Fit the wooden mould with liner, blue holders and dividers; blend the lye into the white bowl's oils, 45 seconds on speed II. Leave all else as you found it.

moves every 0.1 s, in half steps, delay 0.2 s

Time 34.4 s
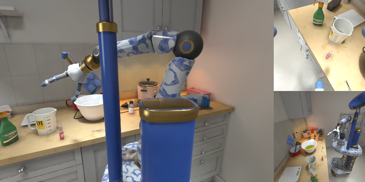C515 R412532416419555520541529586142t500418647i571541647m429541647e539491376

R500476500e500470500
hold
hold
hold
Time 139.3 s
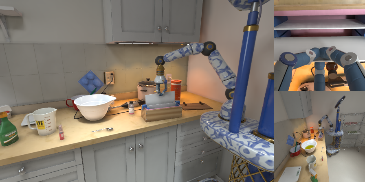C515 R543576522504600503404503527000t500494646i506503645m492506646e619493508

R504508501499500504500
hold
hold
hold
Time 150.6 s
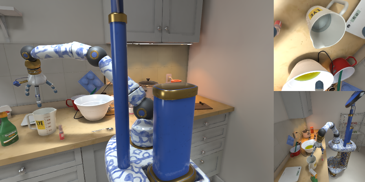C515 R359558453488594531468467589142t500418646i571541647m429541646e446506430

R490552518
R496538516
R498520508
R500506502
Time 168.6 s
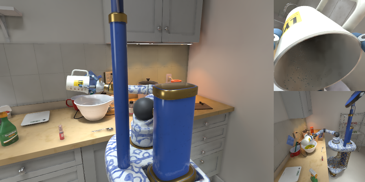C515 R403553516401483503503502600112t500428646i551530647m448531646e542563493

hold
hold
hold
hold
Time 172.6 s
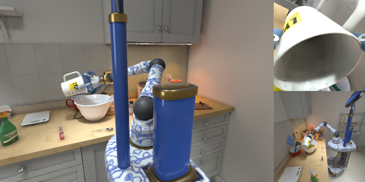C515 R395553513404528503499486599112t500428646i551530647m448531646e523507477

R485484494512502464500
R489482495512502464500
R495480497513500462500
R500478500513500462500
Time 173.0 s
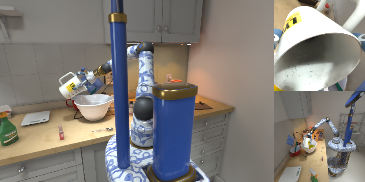C515 R392551512415552507495478597112t500428646i551530647m448531646e504491459

R502478500512502464500
R500480500512502464500
R495482495512502466500
R488484489512502468500
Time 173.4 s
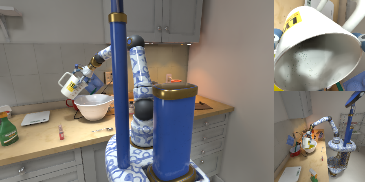C515 R392547512432573513488472595112t500428646i551530647m448531646e493487450

R479488475512502468500
R468490462510502467500
R450492441510504467500
R433494423510506465500
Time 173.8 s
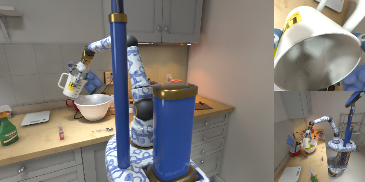C515 R390544508452586520481468593112t500428646i551530647m448531646e483488447

R426496411512506466500
R424500411510506467500
R429514418508506473500
R435534428507504479500
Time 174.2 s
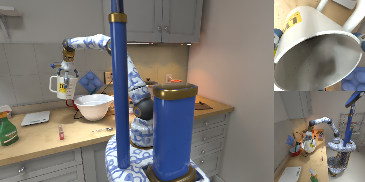C515 R376542492476593529476466591112t500428646i551530647m448531646e463497444

R444558442503502486500
R449578453501500494500
R454590461
R457590463
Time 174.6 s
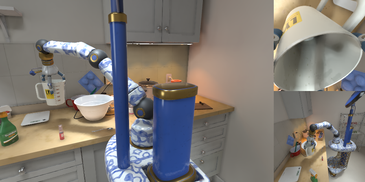C515 R363552478491594533474466591112t500428646i551530647m448531646e446509439

R464584469
R472576477
R483570486
R486568489
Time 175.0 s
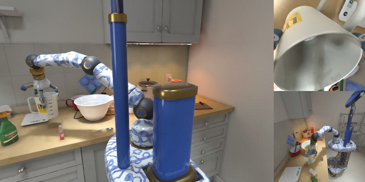C515 R355571471491594533474466590112t500428646i551530647m448531646e440515437

R490560491
R494550492
R497538495
R498526500
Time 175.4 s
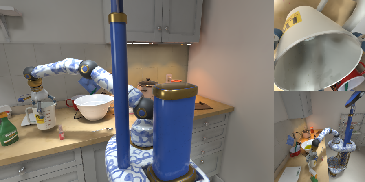C515 R352585469491594533474466590112t500428646i551530647m448531646e437519436

R500520500i466481494m534479494e498508508
R502518500e498506510
R502510500
hold
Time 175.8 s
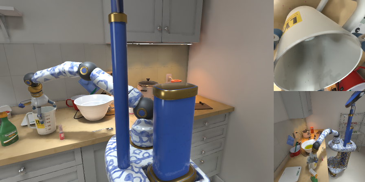C515 R351591468491594533474466590112t500428646i551531647m448530646e437521437

hold
Rt500516502i483490500m518489500
R500500500t500499500i500500501m500500501
Ri501500500m499500500
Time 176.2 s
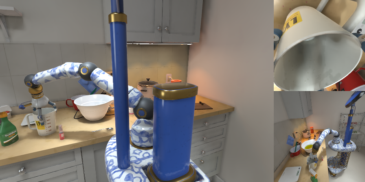C515 R351592468490594533474466590112t500428646i551531647m448530646e437521438

Rt500499500i501501500m499501500
Rt500499500i501501500m499501500
Rt500498500i501501500m498501500
Rt500495500i509505500m491505500
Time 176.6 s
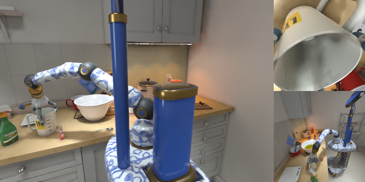C515 R351592468490594533474466590117t500426646i553532647m445532646e437521438

Rt500494501i514507500m488507500
Ri515508500m487508500
Rm492505500
hold
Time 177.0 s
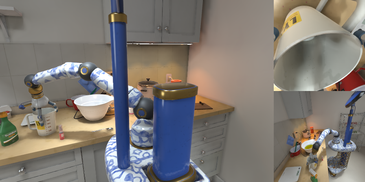C515 R351592468490594533474466590137t500420646i564538647m436537647e437521438

hold
Ri500499500
hold
hold
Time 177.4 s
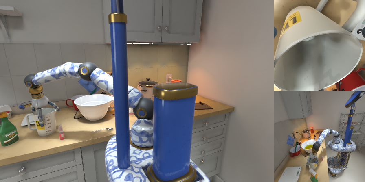C515 R351592468490594533474466590142t500419647i570541647m430541647e437521438

hold
hold
hold
hold
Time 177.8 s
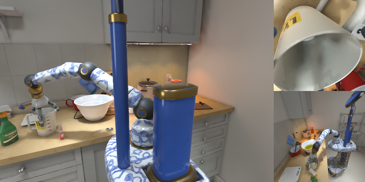C515 R351592468490594533474466590142t500419647i570540647m430541647e437521438

hold
R501482494t500506500i496498500m505497500
R503462488t500511500i491495500m510494500
R504446482t500511500i490495500m510494500
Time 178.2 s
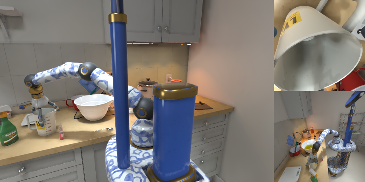C515 R351592468491594533474466590142t500419647i570540647m430541647e437520437

R507438479500500498500t500509499i491495499m509494499
R507434479t500507500i491495500m509494500
R506434481500502500500t500505500i491495500m510494500
R510440490499504504500t500505500i491495500m505498500
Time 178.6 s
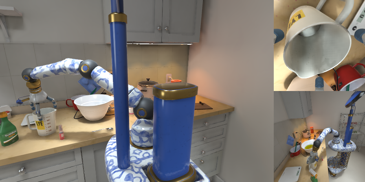C515 R352580464491594533474466590119t500432647i558534647m442533647e439516435

R516448504498508510500t500506500i497498500m504498500
R523454526496516518500t500508500i497498500m503498500
R529460544495522523500t500499500i497498500m504497500
R532466550492524527500t500506500i486492499m514492499
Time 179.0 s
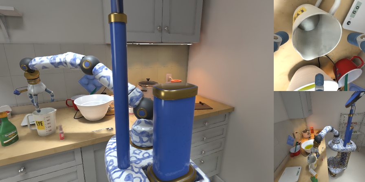C515 R355568463487594532480466592103t500439647i550529647m449529647e445509435

R531468552491524529500t500501500i499499500m501500500
R531468552493524529500t500503500i498499500m502499500
R533470553493524529500t500501500i506503500m494504500
R535474553493524529500
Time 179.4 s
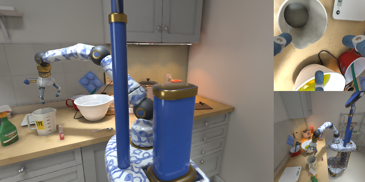C515 R361560474474591531504469595089t500443647i544525647m457525647e458498438

R537478554494524527500m497502500
R539482552494526527500i501501500
R541486553494526527500
R543490553494526527500
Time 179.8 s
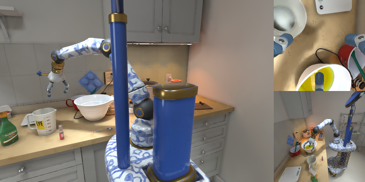C515 R368555486460586533527477593095t500444647i548527647m452528647e470490438

R545496553494526527500
R548498552494526525500
R548500550495528523500
R550500550493528521500
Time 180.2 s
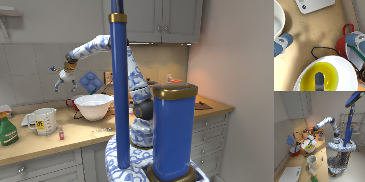C515 R377553497450578538549489586095t500444647i548528647m452528647e480486437

R554500551494528519500
R559500555492530519500
R561498555490534516500
R565500556489534514500
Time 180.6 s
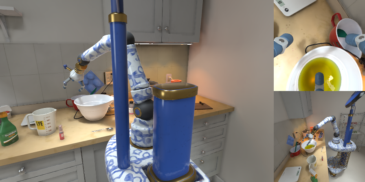C515 R389553509447572545567502574095t500444647i548528647m452528647e486484435

R569500555489534514500
R571498555489534514500
R572498553489534512500
R572500553489534512500
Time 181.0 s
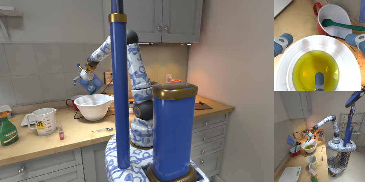C515 R403553521451570552582517554095t500444647i548528647m452528647e489483434

R574500552489536512500
R575500550489536512500
R575498548489534512500
R575498548487534511500
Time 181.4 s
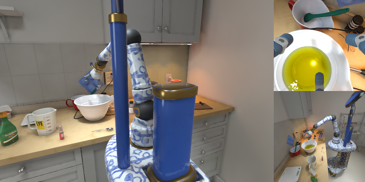C515 R420553532459571558591529529095t500444647i548528647m452528647e492482435

R575498548486534509500
R570500545484532507500
R566498542482532506500
R564498541481530504500
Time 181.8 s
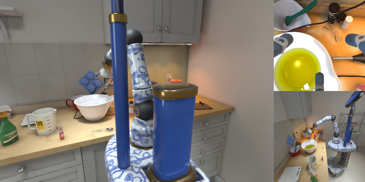C515 R436553543468574560592538502095t500444647i548528647m452528647e493483437

R564500541479530503500e500510537
R560502541477530503500
R562506541475530502500
R557512538477530501500
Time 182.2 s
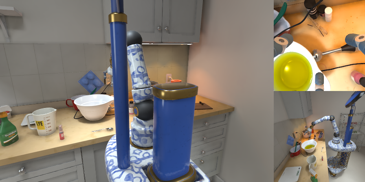C515 R450553551478581554588540475095t500444647i548528647m452528647e493485445

R555518537477530501500
R551524536475528502500
R549530536475528502500
R545536535475526502500
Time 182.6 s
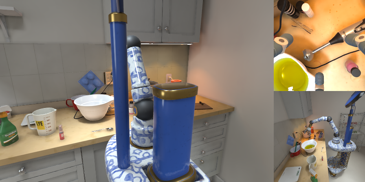C515 R463556559487590542579534450095t500444647i548528647m452528647e490491457

R546538533475528502500
R545540535475528502500
R543542535475526502500
R542546532475524502500
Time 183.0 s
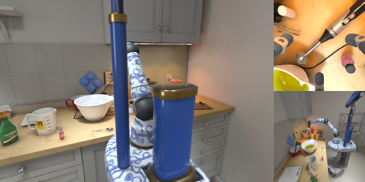C515 R473564566492596525566524428095t500444647i548528647m452528647e490502472

R539550527479522501500
R532560522485516501500
R523568516490510500500
R516574510
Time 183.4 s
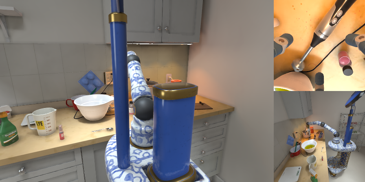C515 R482575572494599510552511415095t500444647i548528647m452528647e492518486

R513576507500502500500
R507562504
R505546503
R504522501
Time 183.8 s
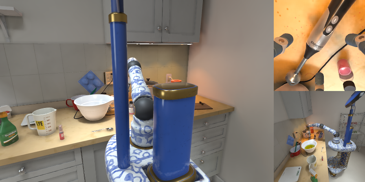C515 R486591574494600506549508413095t500444647i548528647m452528647e493523489

R500506500
hold
hold
R506512499
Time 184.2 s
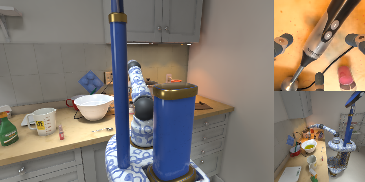C515 R486595574494600507549509413095t500444647i548528647m452528647e493523489

R512526501500500502500
R514540501
R514544501
R510540500500502500500
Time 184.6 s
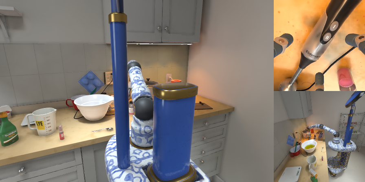C515 R488599574493600506549509413095t500444647i548528647m452528647e494524490

R506534499
R504530499
R502530498
R500530500
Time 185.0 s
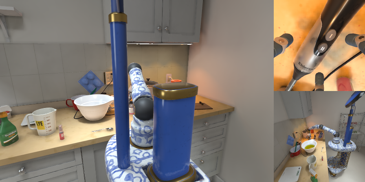C515 R490608574493600506548509413095t500444647i548528647m452528647e494527491

R500530500
R500528500
R500524500
R500514500
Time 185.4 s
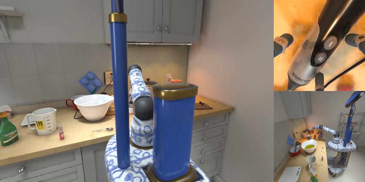C515 R490614574493600506548509413095t500444647i548528647m452528647e494529493

hold
hold
Rt500518500i501500500m512493500
Rt500510503m505497503
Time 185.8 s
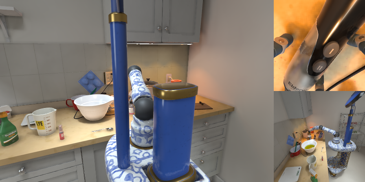C515 R490617574493600506548509413095t500444647i548528647m452528647e494530493

Rt500506504m513492499
Rt500506504i489494500m513492498
Rt500510502i490495501m513492498
R500500500t500514500i490495501m513492497
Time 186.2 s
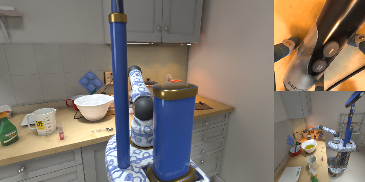C515 R490617574493600506548509413081t500454650i548528647m461522648e494530493

Rt500516499i487492498m510494499
Rt500517498i487492498m505495502
Rt500518497i487492497m506493501
Rt500520496i488492497
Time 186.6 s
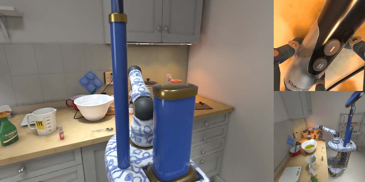C515 R490617574493600506548509413061t500464652i535520647m468523647e494530493

Rt500520495i489491497
Ri490490497
Ri490489497
Rm507489498
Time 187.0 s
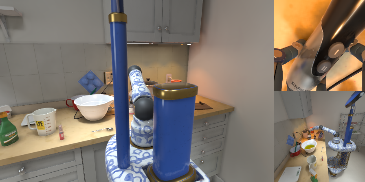C515 R490617574493600506548509413059t500468652i532522646m467525649e494530493

hold
hold
hold
hold
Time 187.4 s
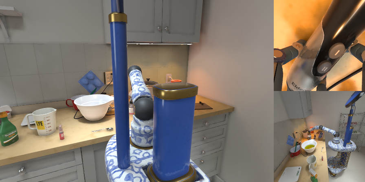C515 R490617574493600506548509413059t500468651i531522646m466526649e494530493

hold
hold
hold
R500494500
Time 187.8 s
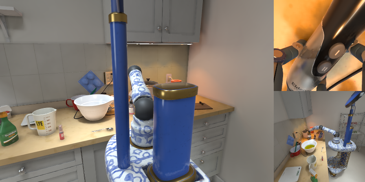C515 R490617574493600506548509413059t500468651i531522646m466526649e494530493

R500490502
R500484502
R500482502502500498500
hold
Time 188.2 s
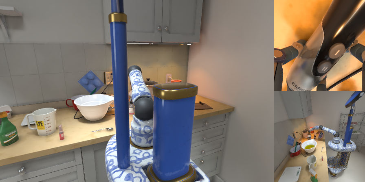C515 R490616574493600506548508413059t500468651i531522646m466526649e494530493

R500488500
hold
hold
hold
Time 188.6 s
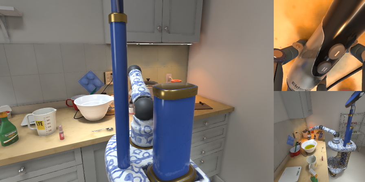C515 R490614575494600507548509413059t500468651i531522646m466526649e494529492

hold
hold
R504480493500502498500
R506466485503504495500
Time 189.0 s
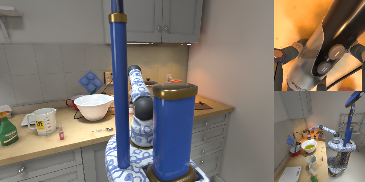C515 R490614575494600507548509413059t500468651i531523646m466526649e493529492

R504454481506504491500
R506448481507502487500
R507442485508500483500
R507438485507500479500
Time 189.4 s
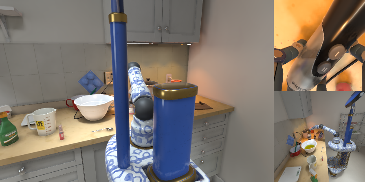C515 R491608572499599510547509412059t500468651i531523646m466526649e490520487

R505434489509498478500
R506434491510496476500
R508432494509494478500
R509432496509492478500
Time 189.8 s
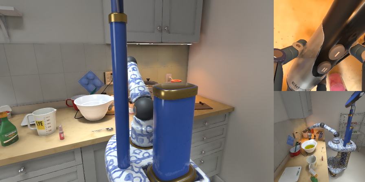C515 R493595570515597517549508413059t500469651i531523646m466526649e484512479

R515426499511490478500e490472471
R518418500511488478500e497470470
R520416503511488480500
R519414504511486480500
